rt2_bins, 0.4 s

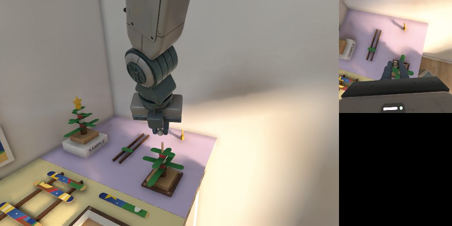R 556 101 156, 43 -25 -87, -53 -85 -2, 18. Camera 167 274 392, 81 -42 -40, -46 -89 1

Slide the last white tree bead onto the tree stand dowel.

0 112 130 132 127 128 127 254
